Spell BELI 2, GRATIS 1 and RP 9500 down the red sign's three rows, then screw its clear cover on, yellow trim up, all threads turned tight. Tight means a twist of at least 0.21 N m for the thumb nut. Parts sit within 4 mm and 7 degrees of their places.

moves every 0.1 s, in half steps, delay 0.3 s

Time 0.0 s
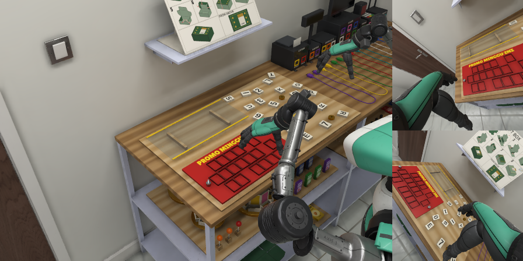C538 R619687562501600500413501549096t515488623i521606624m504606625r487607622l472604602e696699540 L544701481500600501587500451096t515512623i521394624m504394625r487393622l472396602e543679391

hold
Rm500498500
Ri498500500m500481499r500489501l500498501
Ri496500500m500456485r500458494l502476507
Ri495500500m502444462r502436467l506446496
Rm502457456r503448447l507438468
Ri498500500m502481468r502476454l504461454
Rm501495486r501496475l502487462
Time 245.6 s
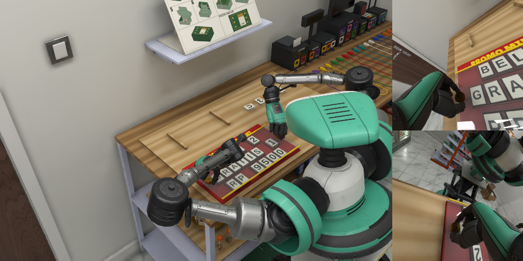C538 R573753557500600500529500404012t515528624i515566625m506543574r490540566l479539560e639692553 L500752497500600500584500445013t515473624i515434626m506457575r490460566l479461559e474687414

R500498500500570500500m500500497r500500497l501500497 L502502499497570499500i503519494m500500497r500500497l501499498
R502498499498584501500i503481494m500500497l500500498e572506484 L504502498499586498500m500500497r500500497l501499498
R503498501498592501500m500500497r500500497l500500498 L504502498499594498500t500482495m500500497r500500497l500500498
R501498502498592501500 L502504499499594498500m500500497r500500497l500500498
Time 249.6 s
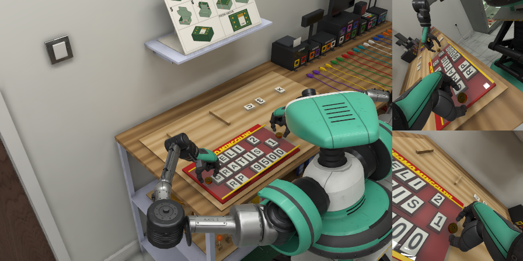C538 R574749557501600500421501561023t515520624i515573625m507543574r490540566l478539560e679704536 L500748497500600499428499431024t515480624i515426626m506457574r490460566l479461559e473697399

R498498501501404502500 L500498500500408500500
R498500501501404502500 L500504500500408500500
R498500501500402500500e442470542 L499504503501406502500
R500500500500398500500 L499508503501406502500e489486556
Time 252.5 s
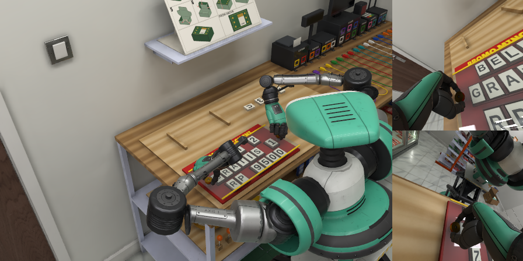C538 R573753557500600500532500405011t514529624i515565625m507543572r490540563l479539557e640694554 L500752497500600500576500434011t515472624i516435624m506457570r490460562l479461556e473691408

R503498501500592500500t505519494m500500497r500500497l500500498 L504502498502592499500t499483495m500500497r500499497l500499498
R503498501498594501500 L502504499499594498500
R503498501498592501500i503482494m500500497r500501497l500501498 L502504499499592498500
R503498501498590501500 L502504499501590497500m500499498r499499499l500499499e499504498
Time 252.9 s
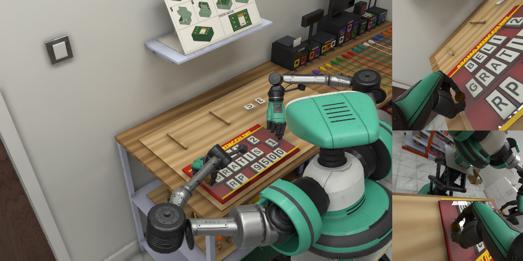C538 R573753557500600500482501402010t513529624i515565625m507543568r490540560l479540555e652695551 L499752497500600500534500406010t517471624i516435624m506457567r491460559l479460553e474696395

R502500499498590501500t505519494m500500497l500501498 L502504499501592497500
R504500498500592500500 L502504499499594498500e489516538
R504500498500596500500m500501498r500501499l500501499 L502504499499596498500m500499499r500499499
R501500497498596501500 L502504499499596498500
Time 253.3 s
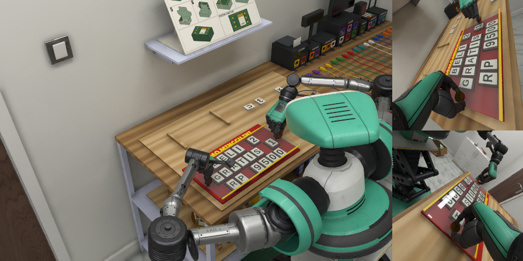C538 R573753557501600500424500435010t513529624i515565625m507544565r490541557l479541552e668700544 L499752498500600500468500405011t517471624i516435624m506456564r490458557l479459552e474698394

R501500497498596501500 L502504499499596498500
R501500497500594500500t506518494r499501499 L502504499499592498500e496500581
R501502497500594500500 L502504499500586500500
R500502496500598500500 L502504499498574501500t498492498i501508498
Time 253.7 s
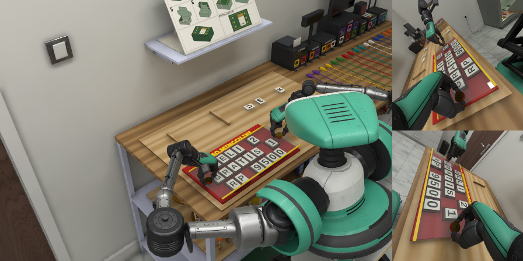C538 R574753557501600500401501489010t513529624i515565625m507544563r490542557l478541551e677704538 L499752498500600500420500440011t517471624i516435624m506455563r490458556l478459551e472701403

R500502496500602500500e467478529 L500504500497556499500t499500500i500499500
R499502498499606498500 L500504500499538498500t498501500
R499502498501610497500e414442556 L500504500500522500500t498502500i501498500e502502514
R499502498501610497500 L500502500t498503500i501498500
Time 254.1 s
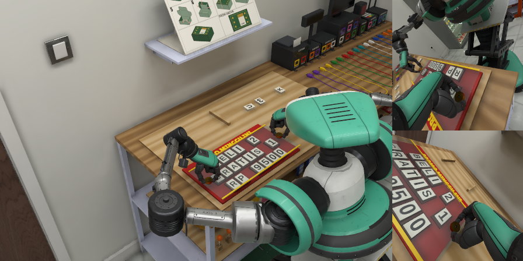C538 R574753557500600499423500563011t513529624i516565625m507545563r490542556l478542551e677704538 L500752498500600500400500501011t519471624i515436624m506455563r490457556l478459551e472701421

R502502499501606497500 Lt498503500i500497500
R502502499499592498500t506511497i501489497e397458530 L500496500t498505500i500496500
R502502499499570498500t503502500i500498500 L500490500t498505500
R504500498498546496500t503499500i500501500 L502484499t499504500m500501502r500501501l500501501
